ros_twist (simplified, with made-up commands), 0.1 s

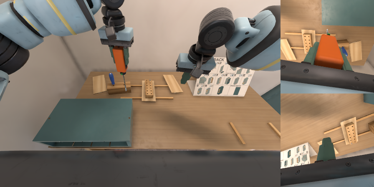R 464 -193 336, 17 -2 -99, 17 99 1, 0. L 526 83 397, 2 0 -100, 19 98 1, 42. Base. Head 0 50. Camera 153 -1 618, 64 0 -77, 0 -100 0

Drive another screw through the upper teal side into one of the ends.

right_twist: {linear: {x: 0.000, y: 0.000, z: 0.000}, angular: {x: 0.00, y: 0.00, z: 0.00}}
right_gripper: {position: 0.000}
left_twist: {linear: {x: -0.211, y: -0.030, z: -0.024}, angular: {x: 0.01, y: 0.00, z: -0.21}}
left_gripper: {position: 0.032}
cmd_vel: {linear: {x: 0.000, y: 0.000}, angular: {z: 0.00}}
head: {pan: 0.00, tilt: 0.00}
